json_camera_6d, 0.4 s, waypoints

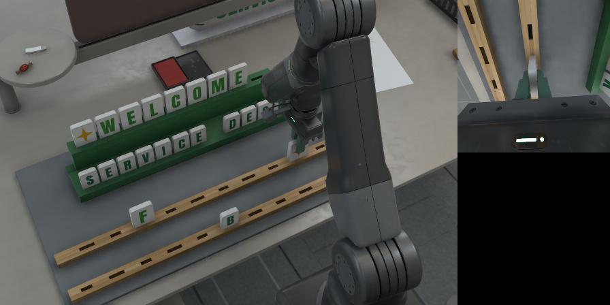R 167 -17 1482, 0 62 78, -46 -69 55, 11. Base. Camera 1223, 0 -62 -78
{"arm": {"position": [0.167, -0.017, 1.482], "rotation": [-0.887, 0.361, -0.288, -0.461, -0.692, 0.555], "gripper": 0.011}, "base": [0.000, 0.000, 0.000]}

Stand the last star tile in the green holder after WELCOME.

{"arm": {"position": [0.164, -0.055, 1.451], "rotation": [-0.887, 0.360, -0.288, -0.461, -0.692, 0.555], "gripper": 0.000}, "base": [0.000, 0.000, 0.000]}
